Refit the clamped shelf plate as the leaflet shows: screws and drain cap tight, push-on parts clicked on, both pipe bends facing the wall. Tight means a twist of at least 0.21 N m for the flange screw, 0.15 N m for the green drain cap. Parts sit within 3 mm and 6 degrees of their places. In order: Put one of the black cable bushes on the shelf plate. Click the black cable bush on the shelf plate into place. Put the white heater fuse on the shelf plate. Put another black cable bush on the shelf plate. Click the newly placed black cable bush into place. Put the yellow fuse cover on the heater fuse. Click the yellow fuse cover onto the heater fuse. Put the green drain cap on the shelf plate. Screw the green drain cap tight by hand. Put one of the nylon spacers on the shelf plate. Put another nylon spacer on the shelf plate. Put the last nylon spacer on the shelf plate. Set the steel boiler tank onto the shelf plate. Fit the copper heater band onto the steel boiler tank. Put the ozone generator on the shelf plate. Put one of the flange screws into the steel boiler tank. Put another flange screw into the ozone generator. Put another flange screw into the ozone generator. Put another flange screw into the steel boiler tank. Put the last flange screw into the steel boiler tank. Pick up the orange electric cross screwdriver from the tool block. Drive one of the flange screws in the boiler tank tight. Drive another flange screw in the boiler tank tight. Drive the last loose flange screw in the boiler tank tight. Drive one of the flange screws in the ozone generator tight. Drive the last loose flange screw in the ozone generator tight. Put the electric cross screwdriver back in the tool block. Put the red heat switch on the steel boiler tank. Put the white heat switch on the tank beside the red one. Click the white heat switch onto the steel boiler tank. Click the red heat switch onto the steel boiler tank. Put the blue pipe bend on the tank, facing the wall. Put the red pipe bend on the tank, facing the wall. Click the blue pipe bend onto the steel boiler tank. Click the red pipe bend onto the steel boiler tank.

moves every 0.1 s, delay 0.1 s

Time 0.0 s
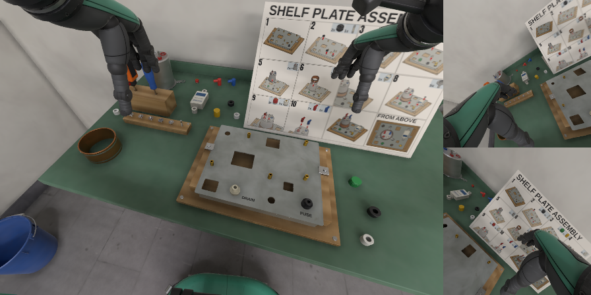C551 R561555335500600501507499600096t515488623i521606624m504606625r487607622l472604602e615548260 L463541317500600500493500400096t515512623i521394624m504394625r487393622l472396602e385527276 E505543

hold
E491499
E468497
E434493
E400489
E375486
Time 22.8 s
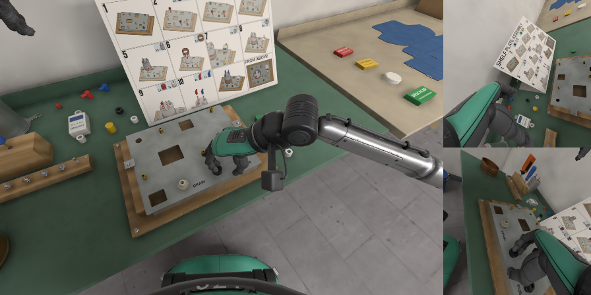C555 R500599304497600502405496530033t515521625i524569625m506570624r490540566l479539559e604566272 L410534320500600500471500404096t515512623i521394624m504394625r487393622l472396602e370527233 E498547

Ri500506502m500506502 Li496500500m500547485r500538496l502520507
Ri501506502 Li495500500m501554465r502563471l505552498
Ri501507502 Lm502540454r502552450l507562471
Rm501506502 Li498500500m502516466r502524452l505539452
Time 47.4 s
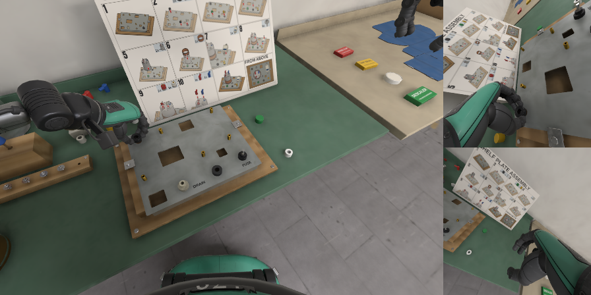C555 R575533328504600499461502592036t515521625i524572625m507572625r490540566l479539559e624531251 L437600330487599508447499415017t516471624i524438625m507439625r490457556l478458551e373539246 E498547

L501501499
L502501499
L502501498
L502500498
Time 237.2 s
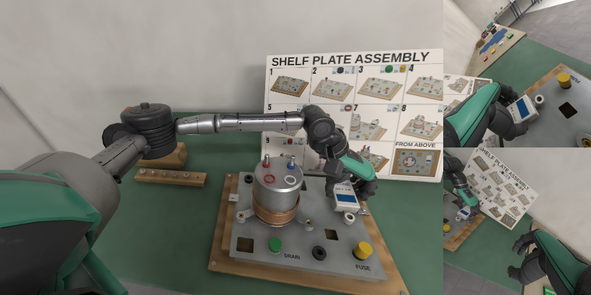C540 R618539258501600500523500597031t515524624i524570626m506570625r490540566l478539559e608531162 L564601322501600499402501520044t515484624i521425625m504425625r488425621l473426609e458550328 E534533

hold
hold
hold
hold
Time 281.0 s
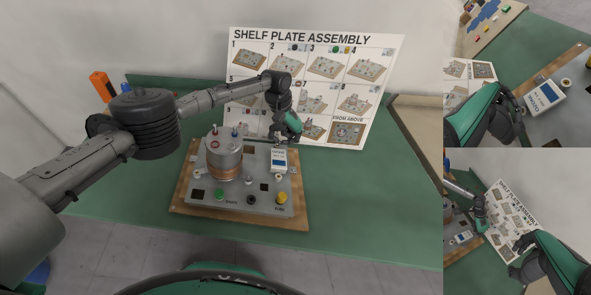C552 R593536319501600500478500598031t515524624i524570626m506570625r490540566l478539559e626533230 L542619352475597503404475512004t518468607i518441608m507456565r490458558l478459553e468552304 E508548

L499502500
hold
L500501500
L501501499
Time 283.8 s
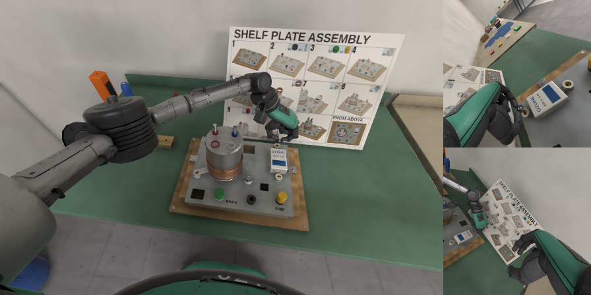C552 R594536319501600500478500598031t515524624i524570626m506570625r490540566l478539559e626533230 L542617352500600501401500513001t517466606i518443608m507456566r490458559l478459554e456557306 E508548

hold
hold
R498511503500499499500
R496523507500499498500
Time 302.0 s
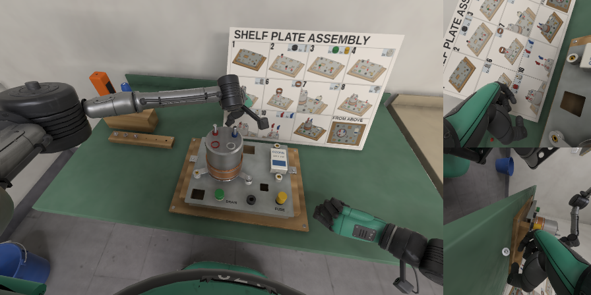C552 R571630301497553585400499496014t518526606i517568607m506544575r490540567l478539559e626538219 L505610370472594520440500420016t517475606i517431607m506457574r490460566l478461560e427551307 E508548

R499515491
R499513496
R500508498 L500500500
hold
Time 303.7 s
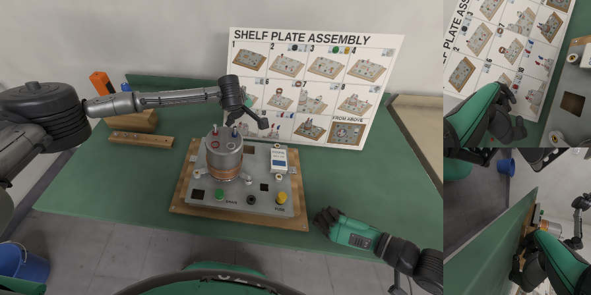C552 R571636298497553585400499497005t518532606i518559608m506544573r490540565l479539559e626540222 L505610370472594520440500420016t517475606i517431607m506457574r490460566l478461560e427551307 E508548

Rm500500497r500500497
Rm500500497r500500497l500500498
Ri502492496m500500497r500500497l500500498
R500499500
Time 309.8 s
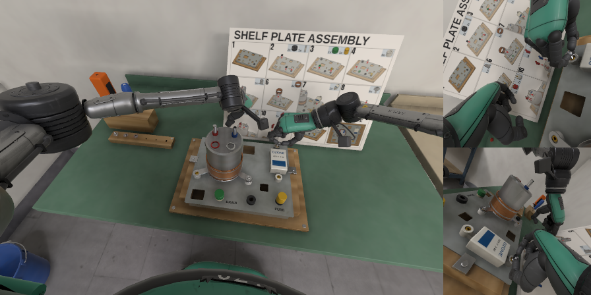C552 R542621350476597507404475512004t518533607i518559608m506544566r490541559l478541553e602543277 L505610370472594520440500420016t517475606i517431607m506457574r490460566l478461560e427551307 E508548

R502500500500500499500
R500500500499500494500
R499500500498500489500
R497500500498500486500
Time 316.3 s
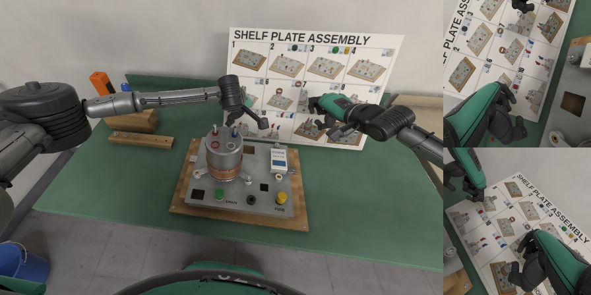C552 R570604360497592538466463587010t518529607i517565608m506544574r490540566l478539559e616564244 L505610370473594520440500420016t517475606i517431607m506457574r490460566l478461560e427551307 E508548

R513526461481497498500e501506483
R508520464484496499500e501505485
R505514469487496499500e501503488
R504510476489496500500e500502491
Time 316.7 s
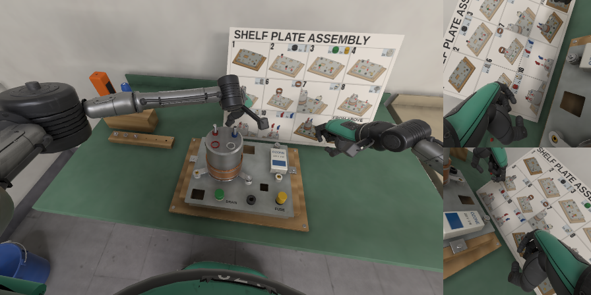C552 R576616342499599512462489592010t518529607i517565608m506544574r490540566l478539559e617566236 L505610369473594520440500420016t517475606i517431607m506457574r490460566l478461560e427551307 E508548

R503505483492496500500e500501495
R501503491e500501497
R500502496e500501499
hold
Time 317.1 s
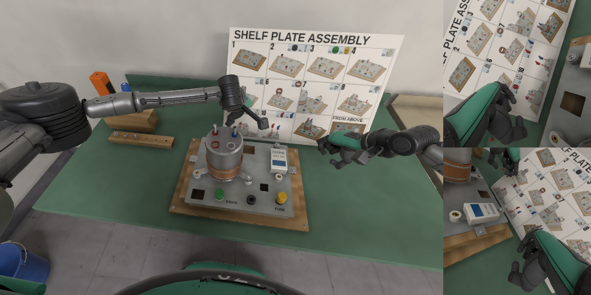C552 R578619334500600500458500591010t518529607i517565608m506544574r490540566l478539559e617567234 L505610370472594520440500420016t517475606i517431607m506457574r490460566l478461560e427551307 E508548

hold
R500499500
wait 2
L491497500500496499500
L480495500499492499500
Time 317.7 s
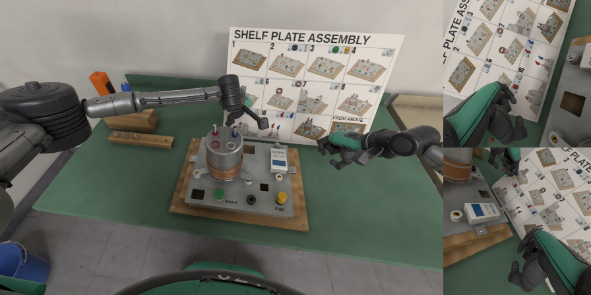C552 R578619334500600500458500591010t518529607i517565608m506544574r490540566l478539559e617567233 L505610369473594520440500420016t517475606i517431607m506457574r490460566l478461560e427551307 E508548

L468493500498488498500
L461492500498486497500e474495493
L456493501498484496500e471494491
L454493501498483496500e471495489
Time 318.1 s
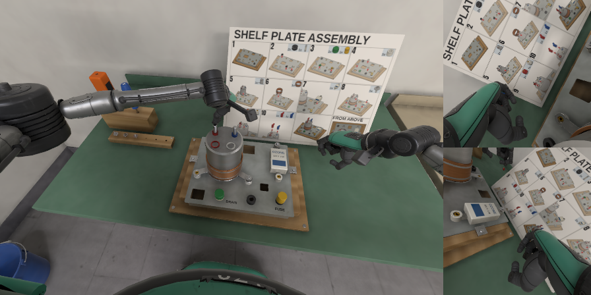C552 R578619334500600500458499591010t518529607i517565608m506544574r490540566l478539559e617567233 L491607369473595514455500410016t517475606i517431607m506457574r490460566l478461560e419550305 E508548

L454494501498482496500e472496487
L454496501498482496500e473497486
L453498501499482495500e474497485
L453499501499483495500
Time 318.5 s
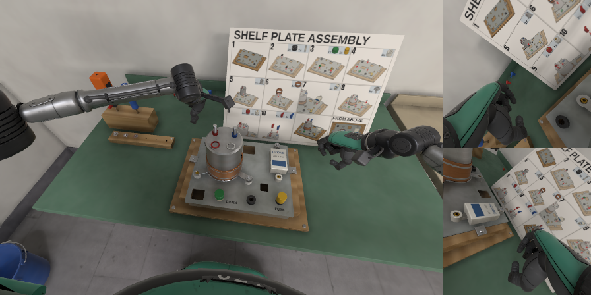C552 R578619334500600500458499591010t518529607i517565608m506544574r490540566l478539559e617567233 L472605369477597505480500402016t517475606i517431607m506457574r490460566l478461560e407548299 E508548

L452499500499483496500
L452500500499482496500
L453501500500482496500
L454502501500483496500
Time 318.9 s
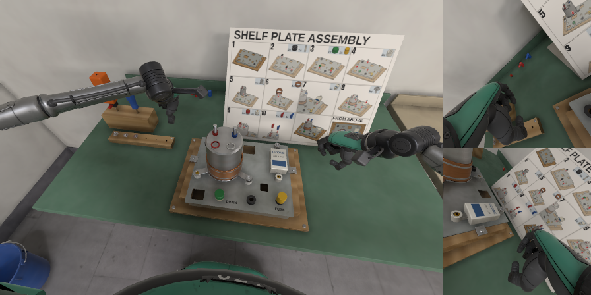C552 R578619334500600500458499591010t518529607i517565608m506544574r490540566l478539559e617567233 L452605368484599499506500400016t517475606i517431607m506457574r490460566l478461560e396547292 E508548

L455506501501483496500e483495484
L456510500501482495500
L458515500501482495500
L459520500501483496500
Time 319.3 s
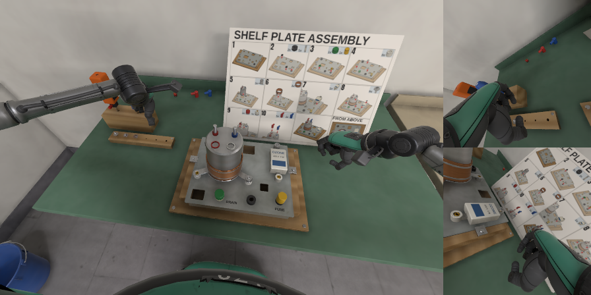C552 R578619334500600500458499591010t518529607i517565608m506544574r490540566l478539559e617567233 L433608368491600497532500405016t517475606i517431607m506457574r490460566l478461560e389546285 E508548

L461524500502483496500
L463526500502483496500
L467525500502485497500
L474522499502487498500
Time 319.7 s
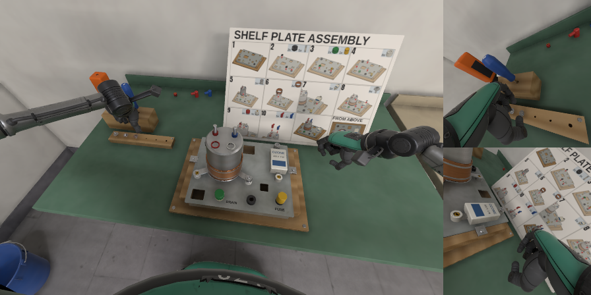C552 R578619334500600500458499591010t518529607i517565608m506544574r490540566l478539559e617567233 L417618368498600498554500416016t517475606i517431607m506457574r490460566l478461560e385548280 E508548

L485519499502492499500
L494516500
L499509500500500500500
L500503500
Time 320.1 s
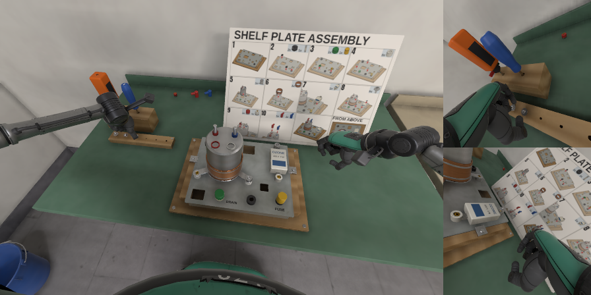C552 R578619334500600500458500591010t518529607i517565608m506544574r490540566l478539559e617567233 L411626368499600500562501421016t517475606i517431607m506457574r490460566l478461560e385550279 E508548

hold
hold
L500506501e502499504
L500513501
L501515501
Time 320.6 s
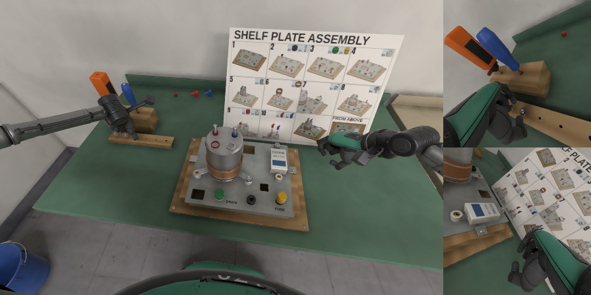C552 R578619334500600500458500591010t518529607i517565608m506544574r490540566l478539559e617567233 L411628368499600500562500421016t517475606i517431607m506457574r490460566l478461560e386550279 E508548

L500512500
L500507500
hold
hold
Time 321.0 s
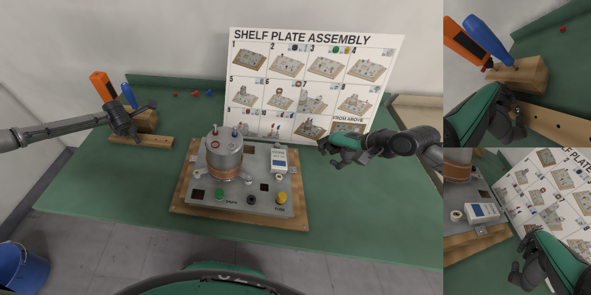C552 R578619334500600500458500591010t518529607i517565608m506544574r490540566l478539559e617567233 L411632368499600500562500421016t517475606i517431607m506457574r490460566l478461560e387552280 E508548

Lt500497500i500502500
Lt500495500i500505500
hold
Lt500497500i501505500
Li501505500
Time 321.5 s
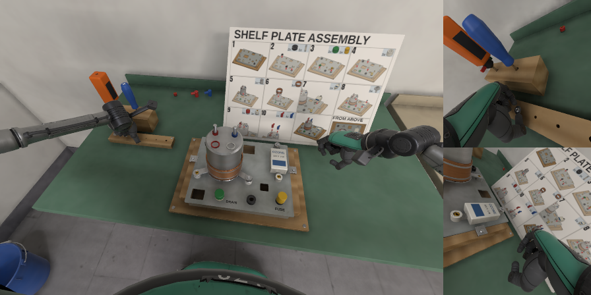C552 R578619334500600500458500591010t518529607i517565608m506544574r490540566l478539559e617567233 L411632368499600500562500421009t517471607i518436608m506457574r490460566l478461560e387552280 E508548

Lt500498500i501505500
Lt500498500i500505500
Lt500497500i500505500
Lt500497500i499500500
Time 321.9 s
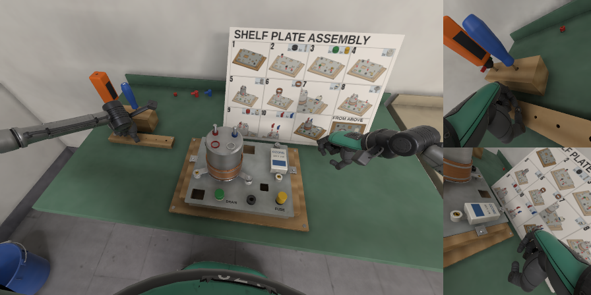C552 R578619334500600500458500591010t518529607i517565608m506544574r490540566l478539559e617567233 L411632368499600500562501421004t517468607i518441608m506457574r490460566l478461560e387552280 E508548

Lt500499499i500502499
Lt501498497i501504497m500500498r500499498l501499498
Lt501498498m500500497r500500497l501500497
Lt500496498i501505498m500500497r500500497
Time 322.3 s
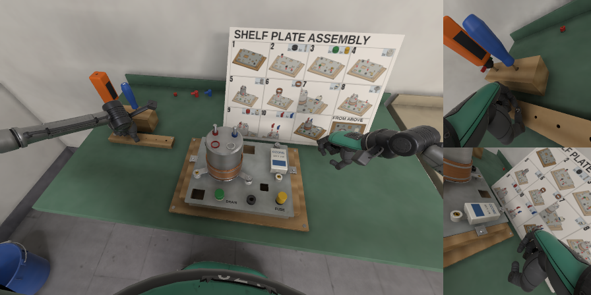C552 R578619334500600500458500591010t518529607i517565608m506544574r490540566l478539559e617567233 L411632368499600500562500421004t518468606i518441608m506457573r490460565l479461559e387552280 E508548

Lm500500497r500500497l500500498
hold
Lm500500497r500499498l500499498
hold
L500499500
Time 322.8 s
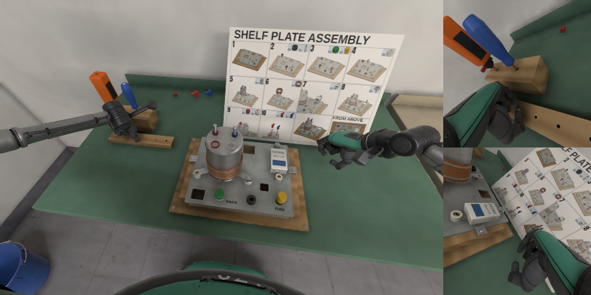C552 R578619334500600500458500591010t518529607i517565608m506544574r490540566l478539559e617567233 L411632368499600500562501421003t518467607i518441608m506457568r490459561l479460555e387552280 E508548

L500493500
L500487500
L502483501500501500500
L505483501500503500500
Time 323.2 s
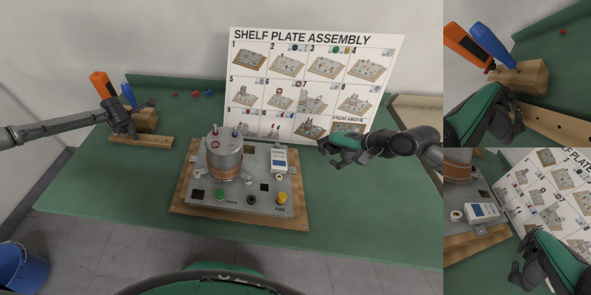C552 R578619334500600500458500591010t518529607i517565608m506544574r490540566l478539559e617567233 L412629368500600500561500421003t518467607i518441608m506457567r490459561l479460555e386551280 E508548

L512481504500507500500
L520478508500510500500
L529472511499514500500
L535468512499518500500
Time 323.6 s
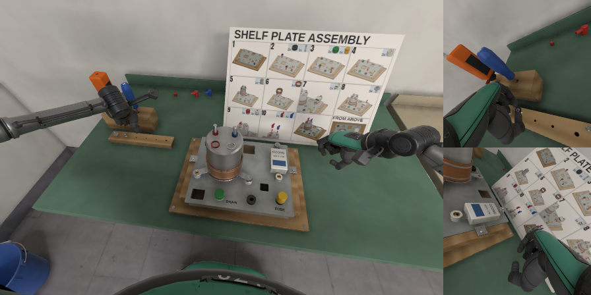C552 R578619334500600500458500591010t518529607i517565608m506544574r490540566l478539559e617567233 L418620371500600500552500415003t518467607i518441608m506457567r490459561l479460555e386549280 E508548

L537466513500519500500
L537465513500519500500
L537465513500519500500e509491513
L538465513500519499500e511490515
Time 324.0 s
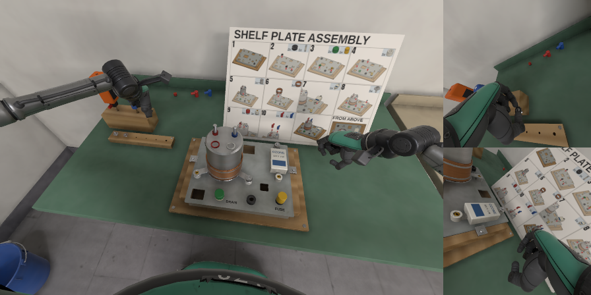C552 R578619334500600500458500591010t518529607i517565608m506544574r490540566l478539559e617567233 L433606376499600499527500404003t518467607i518441608m506457567r490459561l479460555e389547285 E508548

L539468511500519499500
L540472507500519500500
L542478501500519500500
L543484496500519499500
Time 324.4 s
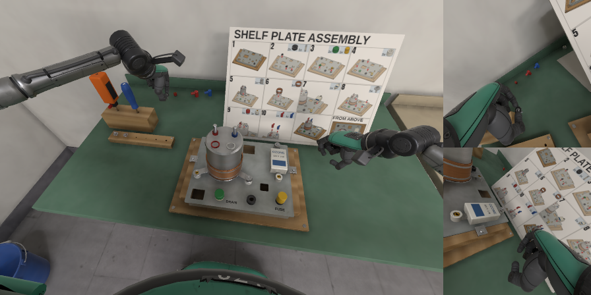C552 R578619334500600500458500591010t518529607i517565608m506544574r490540566l478539559e617567233 L450593381499600499499499400003t518467607i518441608m506457567r490459561l479460555e394543291 E508548

L545491489500519499500
L547495485500519500500e512498510
L549498482500519500500
L549499482500518499500
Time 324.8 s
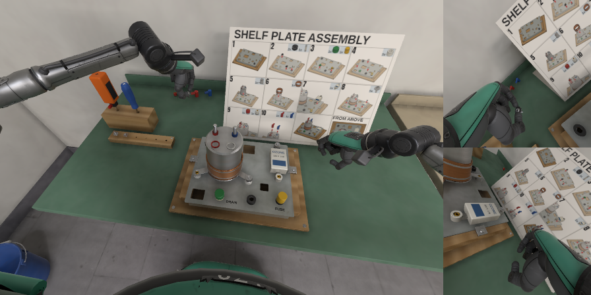C552 R578619334500600500458500591010t518529607i517565608m506544574r490540566l478539559e617567233 L470590376499600499471499404003t518467607i518441608m506457567r490459561l479460555e399543296 E508548

L549500481500519499500
L549500480500519500500
L549500481500519500500
L549500481500519499500e523501512
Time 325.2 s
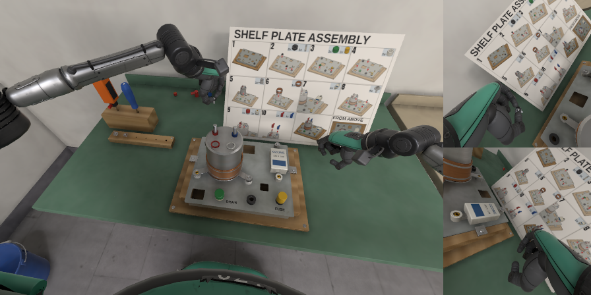C552 R578619334500600500458500591010t518529607i517565608m506544574r490540566l478539559e617567233 L491590368499600500446499416003t518467607i518441608m506457567r490459561l479460555e407544300 E508548

L547502479500519499500
L544504477500519500500
L539509473500519500500
L535514470500519499500
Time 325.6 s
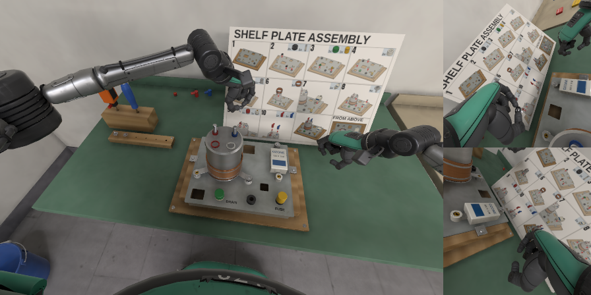C552 R578619334500600500458500591010t518529607i517565608m506544574r490540566l478539559e617567233 L511591360499600500424499435003t518467607i518441608m506457567r490459561l479460555e417545305 E508548

L530519465500518499500
L527522463500518500500
L525524461500519500500e511510500
L524525461500519500500
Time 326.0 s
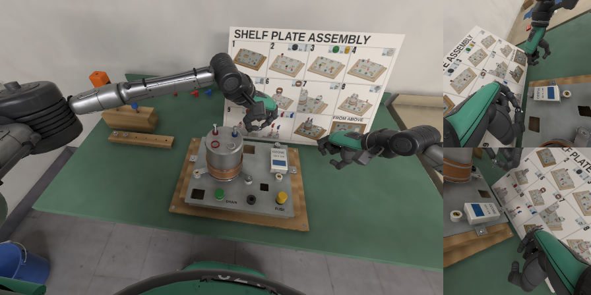C552 R578619334500600500458500591010t518529607i517565608m506544574r490540566l478539559e617567233 L524600345499600500409499458003t518467607i518441608m506457567r490459561l479460555e423550306 E508548

L523525460500519499500
L523525461500519500500t500497499i501506497m500499500r499499499
L521523465500517500500
L518521471500514500500
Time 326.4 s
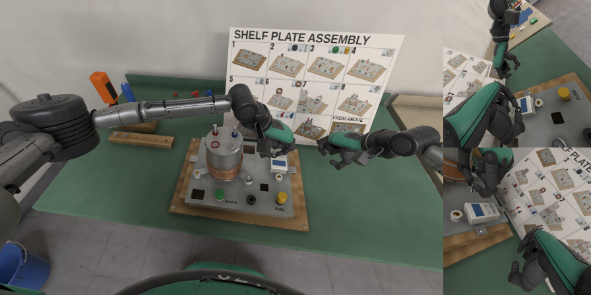C552 R578619334500600500458500591010t518529607i517565608m506544574r490540566l478539559e617567233 L534611329499600500401499484004t518468607i518441608m506456567r490459560l479460555e429556306 E508548

L511518481500509499500
L505515491499504499500
L500509498499501500500
hold
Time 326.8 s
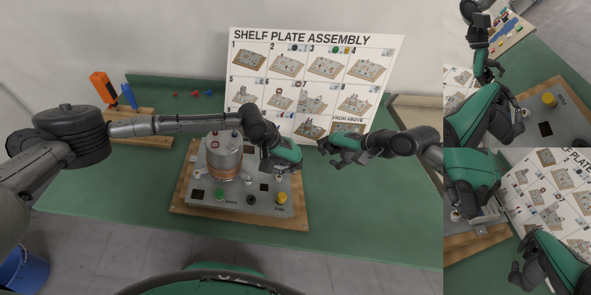C552 R578619334500600500458500591010t518529607i517565608m506544574r490540566l478539559e617567233 L538618322500600500400500496004t518468607i518442608m506456567r490458560l479460555e433560305 E508548

hold
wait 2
L502502500500500507500
L503504500500499514500
L504504500500499518500
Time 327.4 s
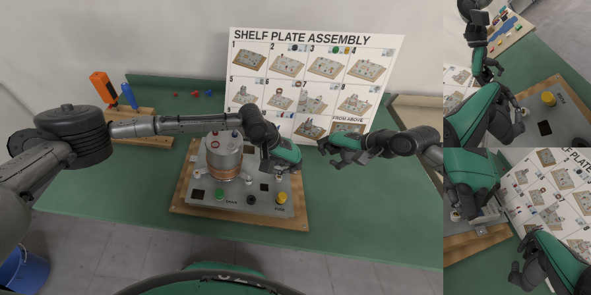C552 R578619334500600500458500591010t518529607i517565608m506544574r490540566l478539559e617567233 L538619323496600499400496496004t518468607i518442608m506456567r490458560l479460555e435560305 E508548

L503503500500500517500e531486506
L502501500500500511500
L500501500
hold
